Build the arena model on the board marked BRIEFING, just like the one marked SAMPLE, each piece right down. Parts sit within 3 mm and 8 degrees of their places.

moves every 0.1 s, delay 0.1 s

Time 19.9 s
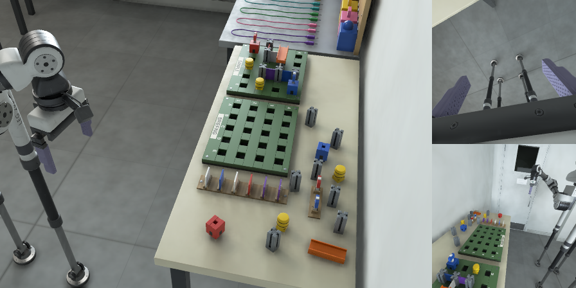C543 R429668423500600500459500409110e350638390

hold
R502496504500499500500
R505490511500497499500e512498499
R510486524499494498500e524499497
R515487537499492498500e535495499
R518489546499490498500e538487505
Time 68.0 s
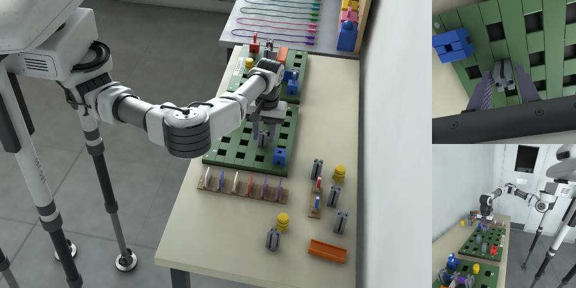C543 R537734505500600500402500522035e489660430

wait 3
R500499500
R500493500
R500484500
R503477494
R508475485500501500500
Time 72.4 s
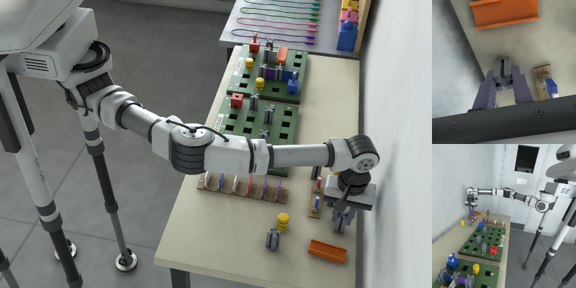C543 R581736431500600500404500527023e491672430

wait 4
R500489500
R499476502
R495463510
R491457520500499500500
R486460530
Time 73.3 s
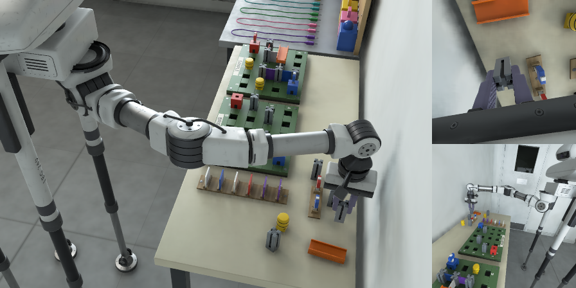C543 R579722436500600499404500527023e489664429

R482468539500499501500
R479477544
R478483546
R477488548501499500500
R477492549
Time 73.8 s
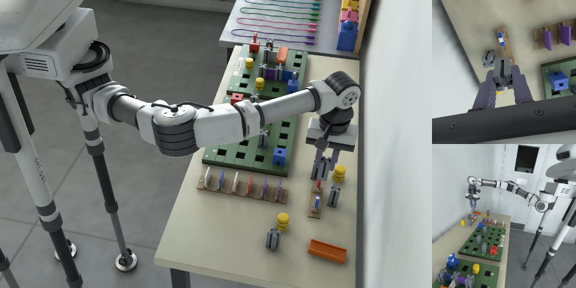C543 R568710459500600499403500526023e484655427

R477496550
R477499550500499501500
R477501550
R477500550501499500500
R477500550501499500500
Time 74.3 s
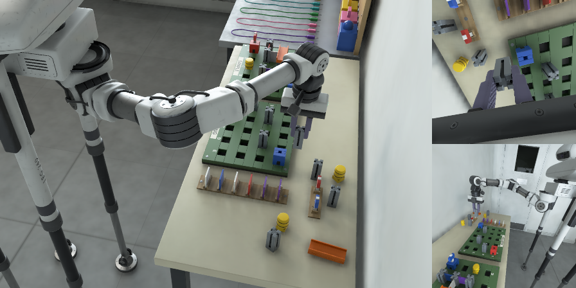C543 R556709486500600500403500524023e485651429

R477500550
R477500550500499500500
R478502548
R481512542
R485525533
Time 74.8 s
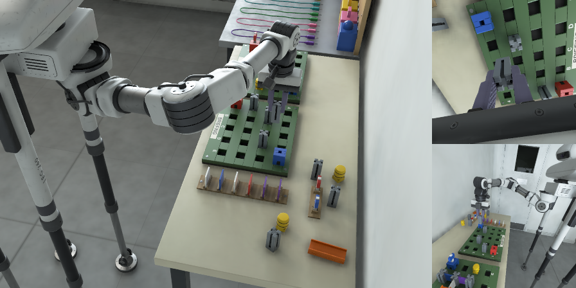C543 R544711512500600499403500523023e492649438

R490537523501499500500
R494541514
R497533506
R499521501
R500510500
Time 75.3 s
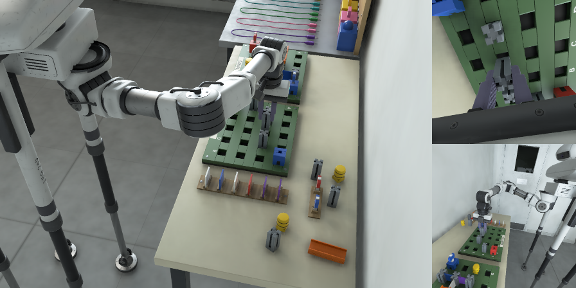C543 R540728519500600500402500522023e496656441

hold
hold
hold
R501502499
R501505498
R501507498
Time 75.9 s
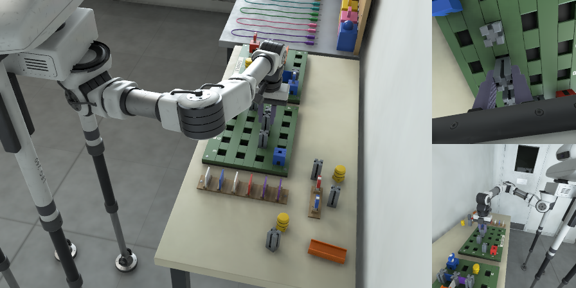C543 R540730518500600500402500522023e496657440

R501507499
R500508500
R500508500
R500506500
R500503500
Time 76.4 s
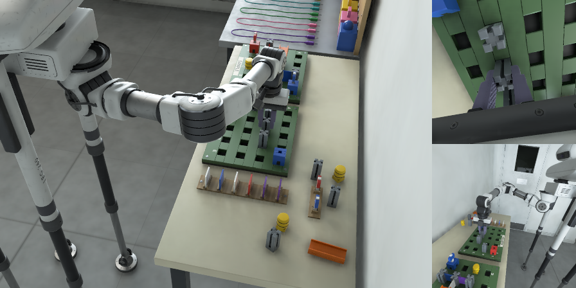C543 R541734518500600500402500522023e497659440

R500502500
hold
hold
R500500500
hold
hold
hold
R500500500500500500512
R500501500
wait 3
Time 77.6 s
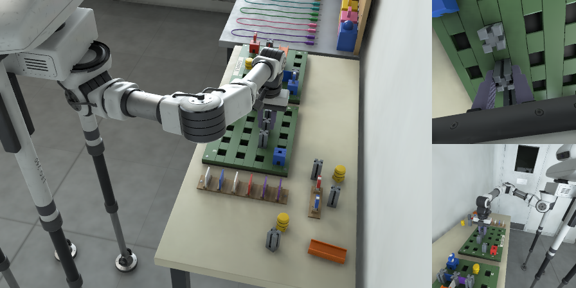C543 R540734518500600500402500522035e497659440

hold
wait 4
R500495500
R499485500
R502477496
R508475486500501500500
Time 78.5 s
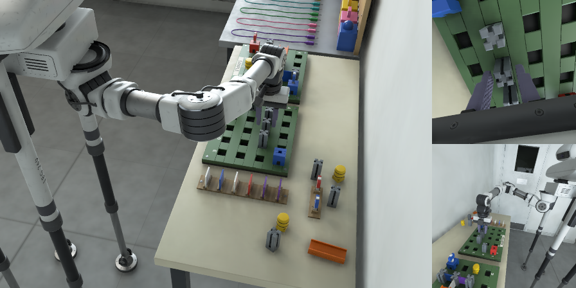C543 R541728518500600500402500522035e496656440

R516478474500503500507
R522484463500504501500
R526490456499504501500
R528495454500504500500
R528498454500504499500
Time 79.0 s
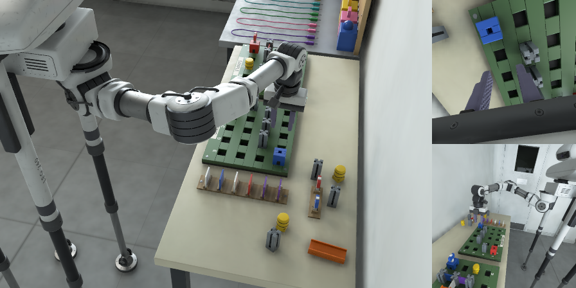C543 R553721498499600500404499528042e490655433

R528500453500504500500
R528500454500504500500
R528501454499504500500
R528502454499504500500
R528503454500504499500
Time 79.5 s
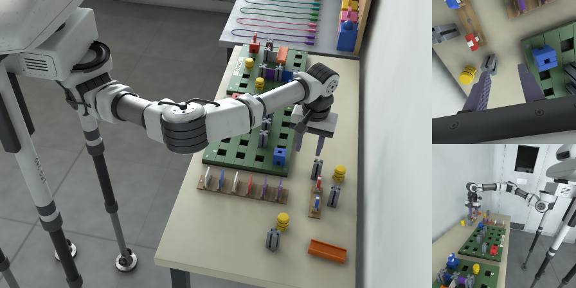C543 R568721473499600500407499536042e489658430

R527504455500504499500
R525505458499503500500
R521507465499503500500
R514509478
R507509490500501499500
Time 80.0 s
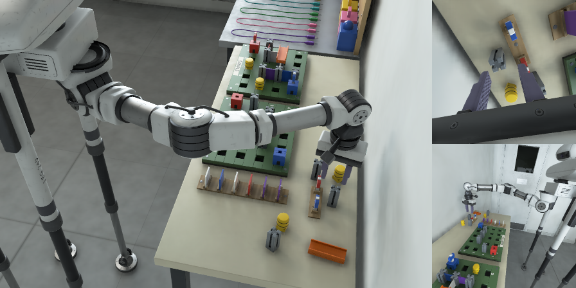C543 R580724453499600500409499541042e492663433

R502505497
hold
hold
hold
hold
R501507501500493500500
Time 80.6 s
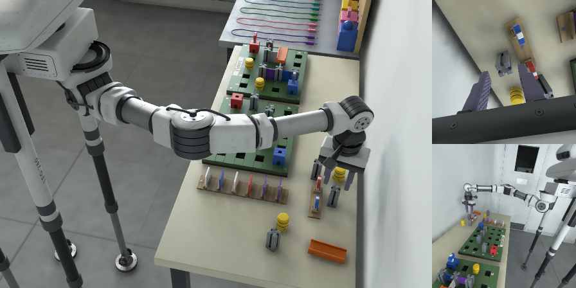C543 R580726452500600500409500541042e492664433

R502514502500487500500
R501520502500490500500
R500521501
R500516500
R500510500
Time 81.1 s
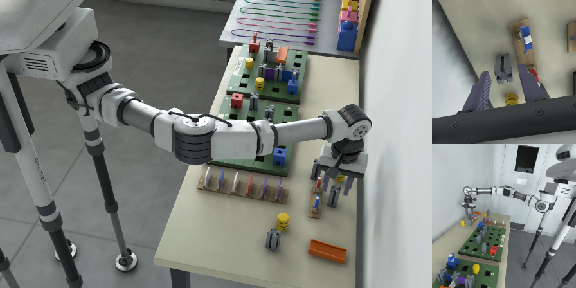C543 R581734453500600500404500529042e493668433

R500505500
hold
hold
R500500500499500500460
R500500500499500500460
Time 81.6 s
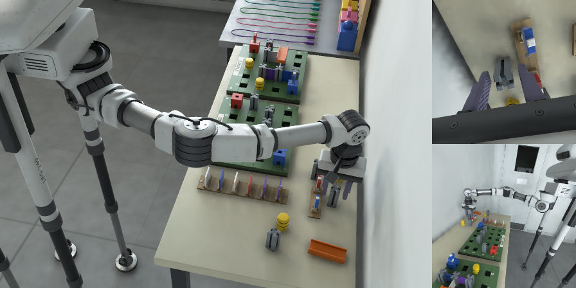C543 R581736453500600499404500529042e493669433

R500500500500500500460
hold
R500500500500500501463
hold
R500500501500500500500
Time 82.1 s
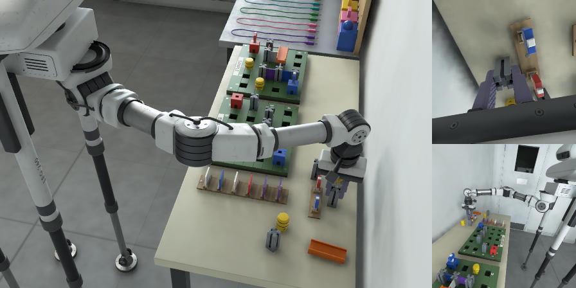C543 R581736453499600499404499529023e493669433

R500500500
hold
hold
hold
R500489500
R500475501
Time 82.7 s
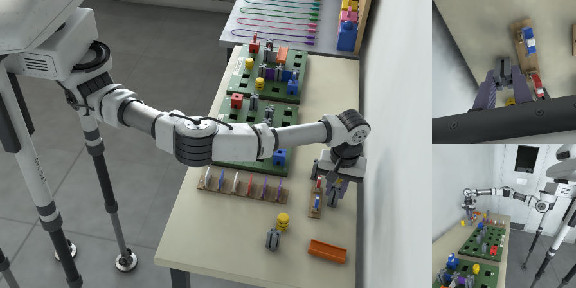C543 R581734453499600499404500529023e493668433

R498460504
R495453508500499500500
R490459515500498500500
R485471524500498500500
R479485534500498501500
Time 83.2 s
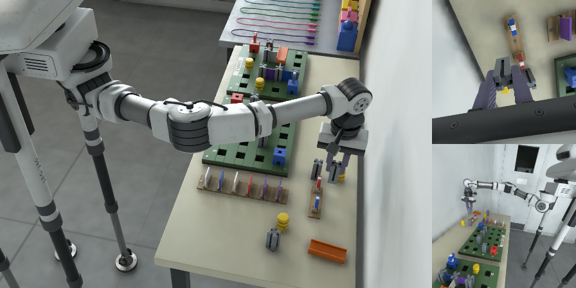C543 R577714459500600499404500527023e491657433

R475495542
R472501546500498500500
R471501547
R472502547501499500500
R472505547501498501500
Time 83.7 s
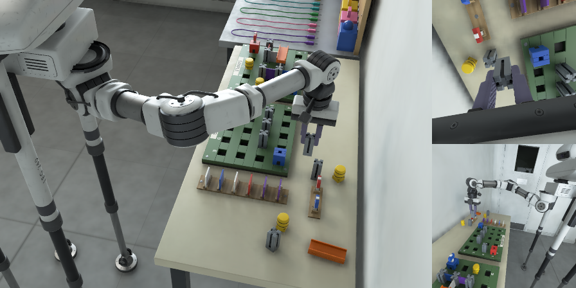C543 R562713483500600499403501525023e488653432

R473510545500498501500
R476515540
R483523529500499500500
R490529516
R496527506501499500500
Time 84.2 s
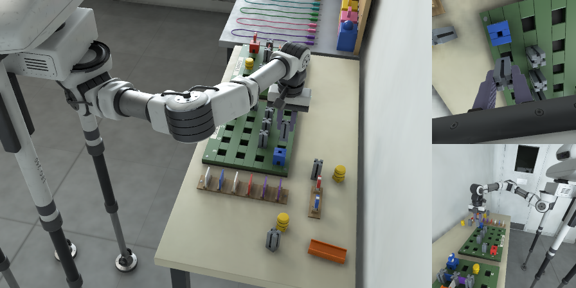C543 R551723501500600499402500522023e492655435

R500520501
R501510500
R500503500
hold
hold
hold
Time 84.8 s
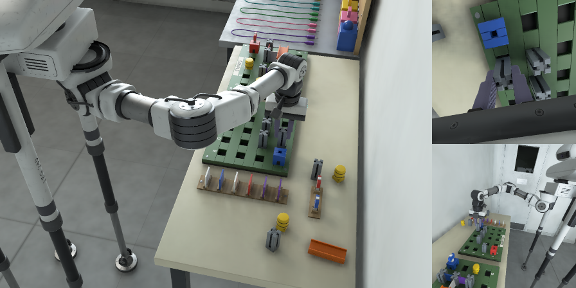C543 R551729502500600499402500521023e492658434

hold
hold
R501499500
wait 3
R500503499
R500507499
R500508499
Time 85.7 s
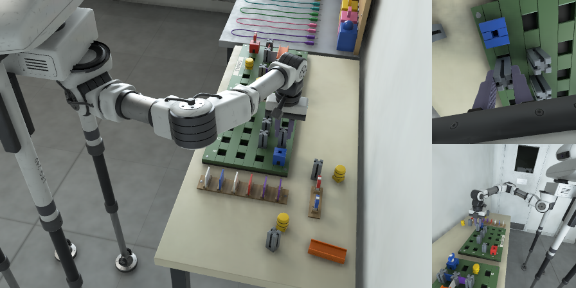C543 R551729501500600499402500521023e492658434

R500507500
R499507500
R499508500
R500507500
R500504500
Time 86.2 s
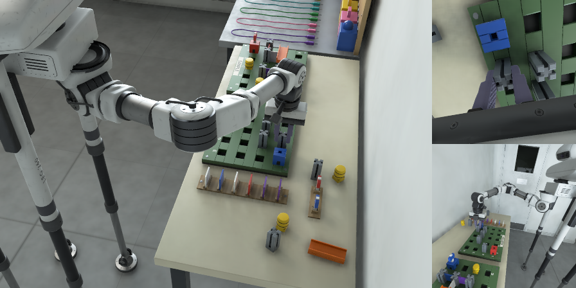C543 R551733501500600499402500521023e493660434

R500502500
hold
hold
R500500500
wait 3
R500500500500500500512
R500501500
hold
hold
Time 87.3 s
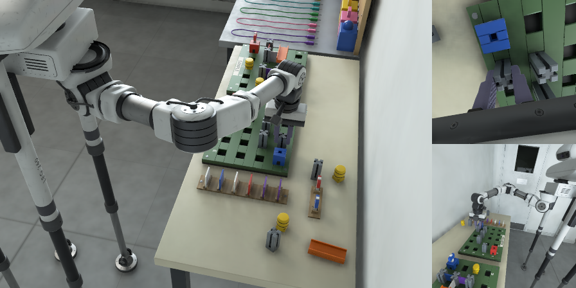C543 R551734502500600499402500521035e493660434

hold
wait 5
R500496500
R500488500
R502480498
R506474493
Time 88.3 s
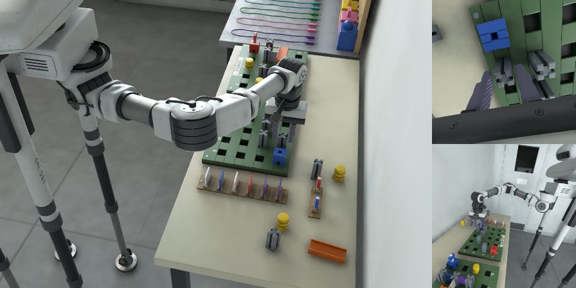C543 R551729501500600499402500521035e492658434

R513475485500500500507
R522481474
R529489467500501500500
R531496464
R530502466
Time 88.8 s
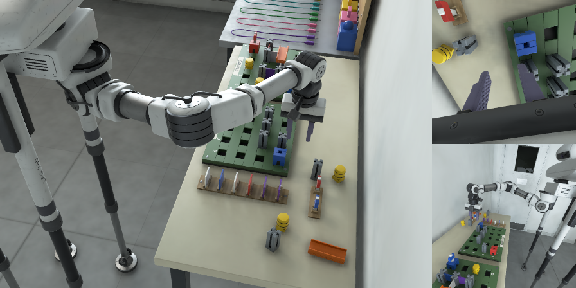C543 R564721487500600499403500522042e491657434

R528507469500500500500
R522509475
R513510485
R505509494
R501505499
